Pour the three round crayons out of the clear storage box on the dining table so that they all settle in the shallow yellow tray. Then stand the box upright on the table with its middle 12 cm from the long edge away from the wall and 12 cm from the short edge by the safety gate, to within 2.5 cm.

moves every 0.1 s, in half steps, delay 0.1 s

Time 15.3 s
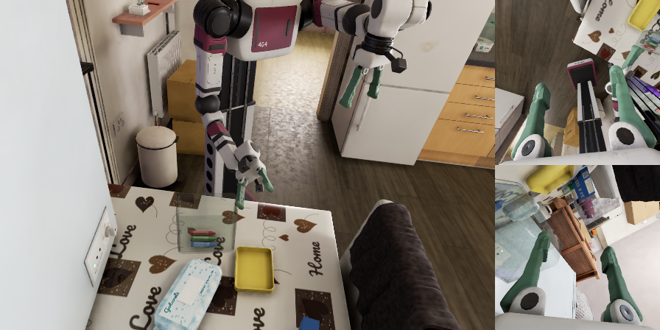C537 R519652415508500400574433506086e476632511 L580586441500600500420500440100e585550498

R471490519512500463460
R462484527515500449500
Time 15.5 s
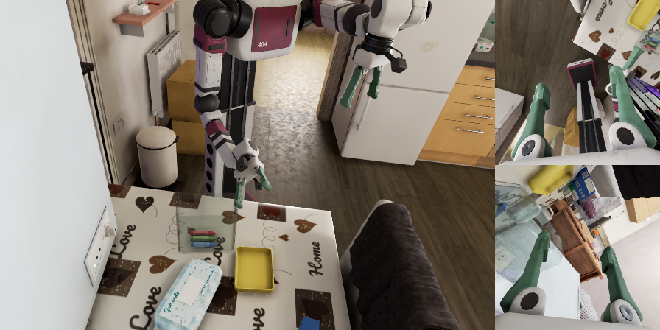C537 R518652415508501400571430505086e475632513 L580586441500600500420500440100e585550498

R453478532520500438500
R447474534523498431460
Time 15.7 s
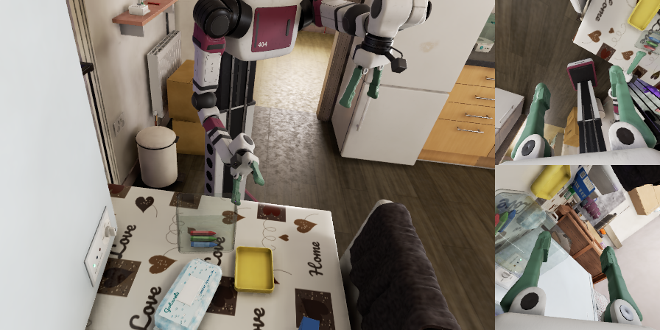C537 R514651418509505401559419501085e472631518 L580586441500600500420500439100e585550498

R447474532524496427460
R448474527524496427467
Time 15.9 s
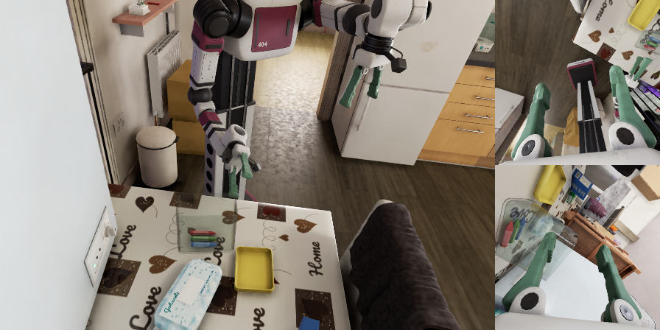C537 R507648422513513402530405492065e467630524 L580586441500600500420500439100e585550498

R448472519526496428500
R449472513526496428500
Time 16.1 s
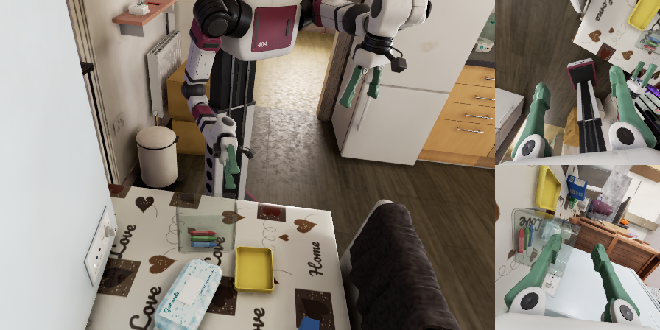C537 R502645425519518403503402483048e460627529 L580586441500600500420500439100e585550498

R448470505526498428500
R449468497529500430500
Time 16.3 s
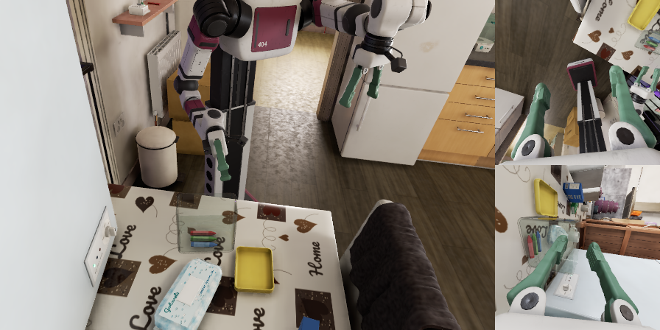C537 R496642427526522406477407472032e452624530 L580586441500600500420500439100e585550498

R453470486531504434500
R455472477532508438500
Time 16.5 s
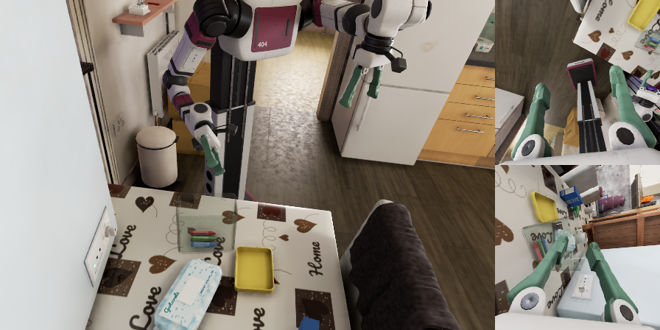C537 R490638427533524409453420462032e443619529 L580586441500600500420500439100e585550498

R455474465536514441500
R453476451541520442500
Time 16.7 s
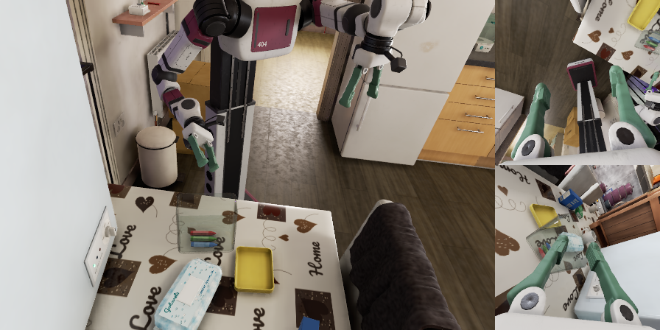C537 R485635425538527411435439454032e434615525 L580586441500600500420500439100e585550498

R451490439543528446500
R447504428546536451500
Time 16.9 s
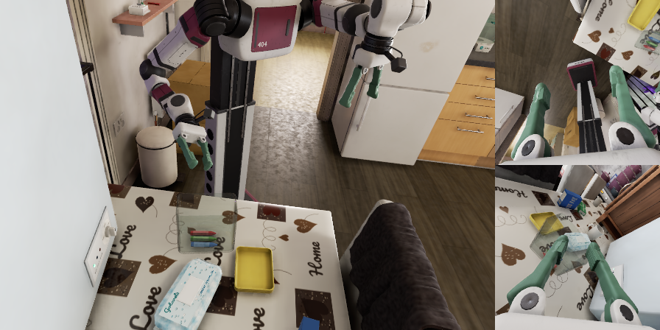C537 R481632420539532414422463450032e426608517 L580586441500600500420500439100e585550498

R445518428545538464500
R451528437541536477500
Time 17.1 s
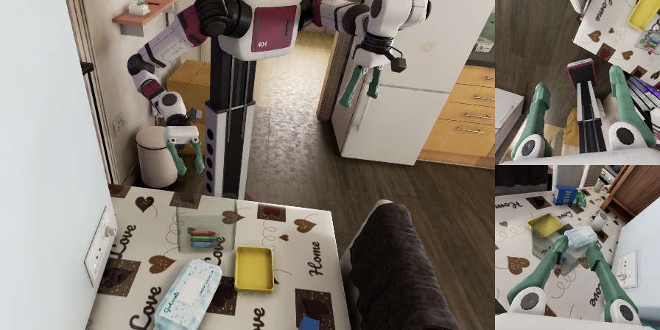C537 R475633412536541416411488456032e421602507 L580586441500600500420500439100e585550498

R462528456530528485500
R473520472519518493500
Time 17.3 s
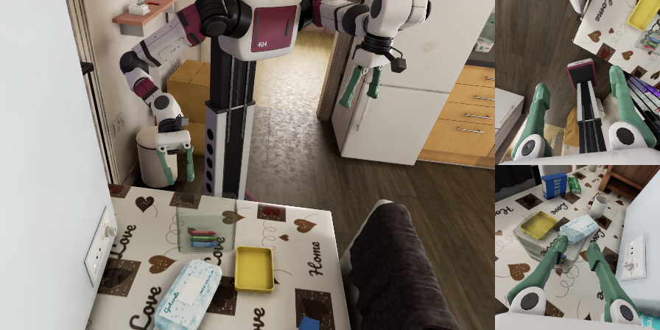C537 R470636405530551419406504467032e419599500 L580586441500600500420500439100e585550498

R483510485512512498500
R493504493506506499500
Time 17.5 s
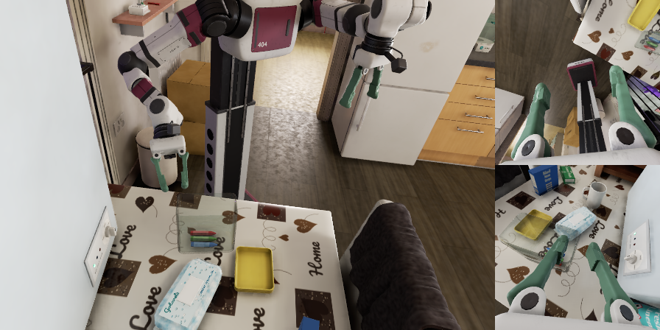C537 R467638402527556421404510474032e419598496 L580586441500600500420500439100e585550498

hold
hold
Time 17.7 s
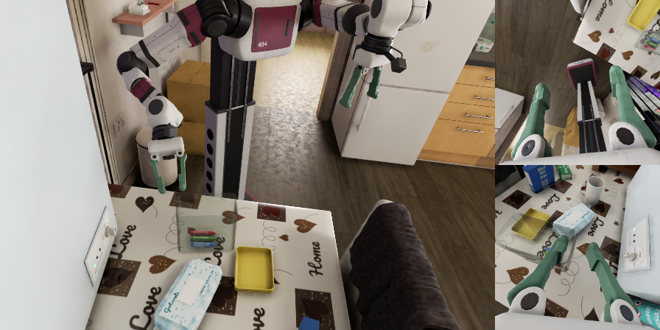C537 R466639401525558422403511476032e419597495 L580586441500600500420500439100e585550498

R501508494
R504520487
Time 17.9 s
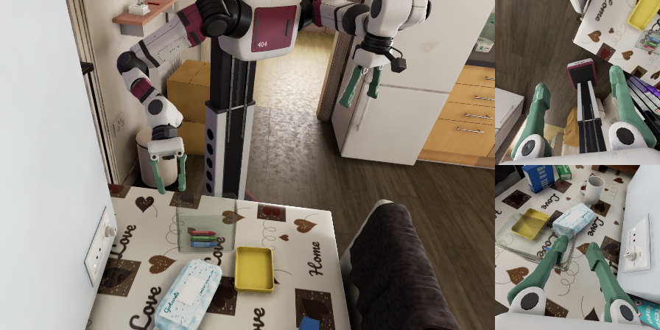C537 R466639401525558422403511477032e419597495 L580586441500600500420500439100e585550498

R509536480500498500500
R512548474
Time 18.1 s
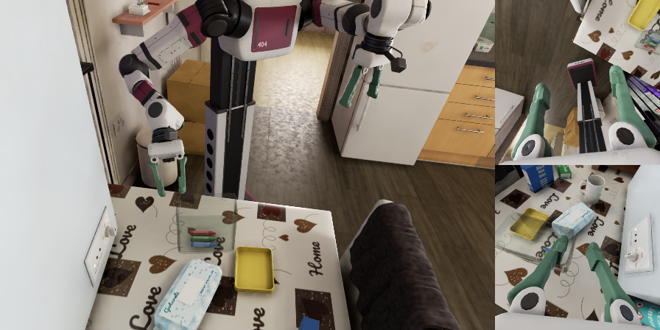C537 R466640400525558422403511477032e421600495 L580586441500600500420500440100e585550498

R511546472
R508540476
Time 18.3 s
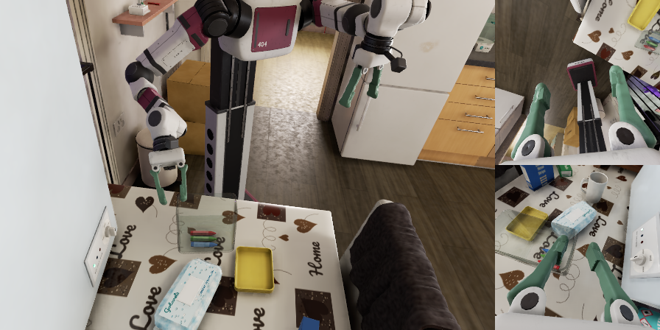C537 R468646397526557422404511476032e426606494 L580586441500600500420500440100e585550498

R505528485
R503516493
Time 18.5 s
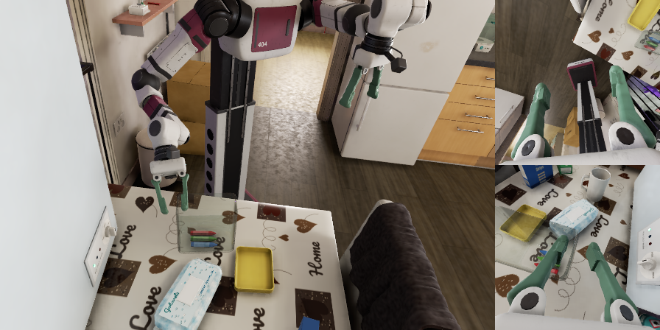C537 R469651394526558422404511476032e430610493 L580586441500600500420500439100e585550498

R502508498
R500502498
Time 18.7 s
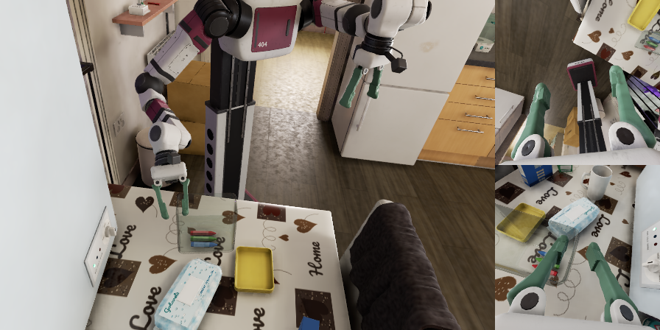C537 R469653393526558422404511476032e432612492 L580586441500600500420500439100e585550498

hold
hold
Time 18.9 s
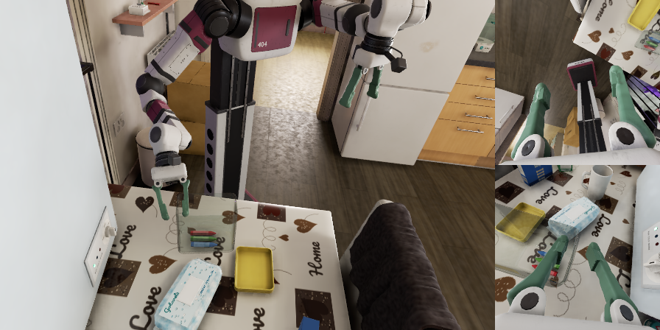C537 R469653393526558422404511476032e433612492 L580586441500600500420500439100e585550498

hold
R500500500500500500468
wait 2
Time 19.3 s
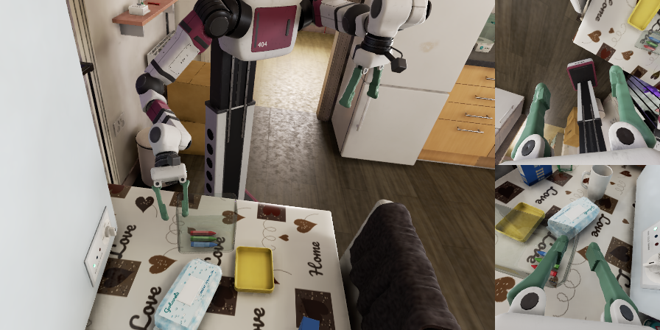C537 R469653393526558422404511476032e433612492 L580586441500600500420500439100e585550498

hold
hold
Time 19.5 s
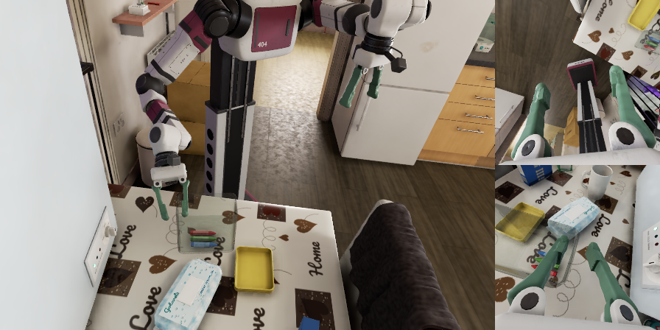C537 R469653393526558422404511476029e433612492 L580586441500600500420500439100e585550498

hold
hold
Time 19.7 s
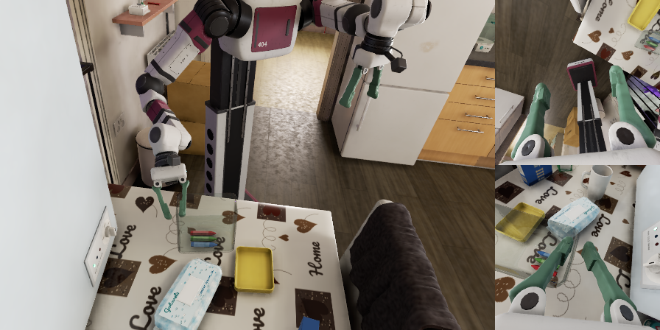C537 R469653393526558422404511476013e433612492 L580586441500600500420500439100e585550498

hold
hold
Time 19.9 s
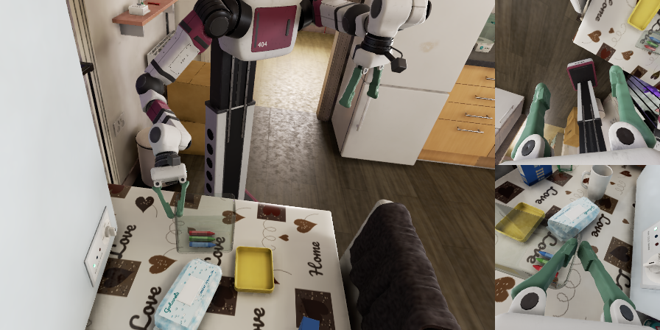C537 R469653393526558422404511476003e433612492 L580586441500600500420500439100e585550498

hold
hold
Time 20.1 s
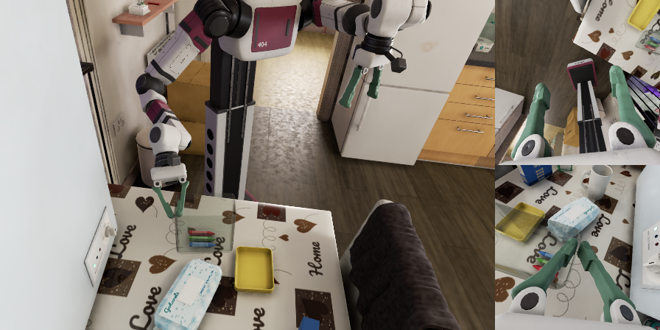C537 R469653393526558422404511476002e433612492 L580586441500600500420500439100e585550498

hold
hold
